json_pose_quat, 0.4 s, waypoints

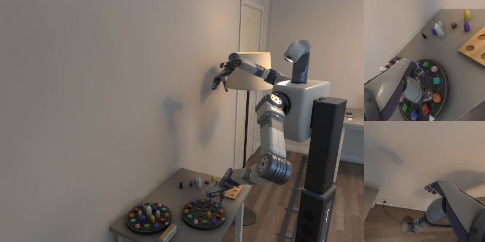R 606 -54 572, 0 0 -100, 100 0 0, 96, tips 15 -12 123, 21 106 124, 4 106 125, -13 107 122, -28 104 102. L 250 376 65, 2 0 -100, -99 -16 -2, 27, tips 15 -18 124, 15 -76 126, 6 -44 74, -10 -40 66, -21 -39 59. Camera -529 1269 886, 72 -62 -30, -66 -75 -2
{"right": {"position": [0.606, -0.054, 0.572], "rotation": [0.000, 0.707, 0.707, 0.000], "gripper": 0.096, "thumb": [0.015, -0.012, 0.123], "index": [0.021, 0.106, 0.124], "middle": [0.004, 0.106, 0.125], "ring": [-0.013, 0.107, 0.122], "little": [-0.028, 0.104, 0.102]}, "left": {"position": [0.250, 0.376, 0.065], "rotation": [0.007, -0.762, 0.648, -0.007], "gripper": 0.027, "thumb": [0.015, -0.018, 0.124], "index": [0.015, -0.076, 0.126], "middle": [0.006, -0.044, 0.074], "ring": [-0.010, -0.040, 0.066], "little": [-0.021, -0.039, 0.059]}}

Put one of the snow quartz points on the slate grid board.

{"right": {"position": [0.605, -0.054, 0.572], "rotation": [0.000, 0.708, 0.707, 0.000]}, "left": {"position": [0.291, 0.222, 0.065], "rotation": [0.003, -0.655, 0.755, -0.003], "thumb": [0.016, -0.018, 0.124], "middle": [0.006, -0.043, 0.073]}}
